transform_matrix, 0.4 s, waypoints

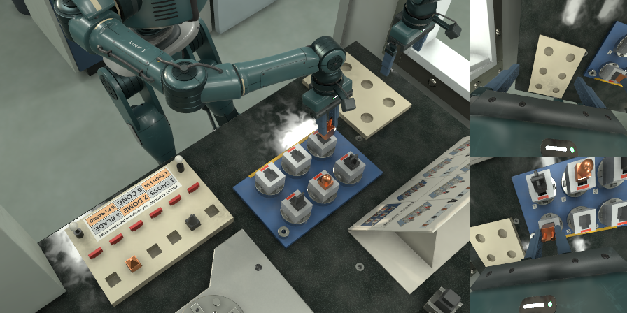R 540 60 122, 20 -3 -98, -13 -99 1, 25. L 562 302 184, 0 0 -100, -8 -100 0, 110. Base. Camera 887 -568 1085, -39 36 -85, 71 71 -2
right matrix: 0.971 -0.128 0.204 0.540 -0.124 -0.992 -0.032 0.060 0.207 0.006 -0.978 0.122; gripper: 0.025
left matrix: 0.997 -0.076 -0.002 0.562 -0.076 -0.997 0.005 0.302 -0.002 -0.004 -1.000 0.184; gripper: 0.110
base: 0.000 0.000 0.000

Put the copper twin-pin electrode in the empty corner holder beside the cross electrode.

right matrix: 0.971 -0.128 0.204 0.538 -0.124 -0.992 -0.032 0.059 0.207 0.006 -0.978 0.093; gripper: 0.000
left matrix: 0.997 -0.077 -0.003 0.562 -0.077 -0.997 0.005 0.302 -0.003 -0.005 -1.000 0.184
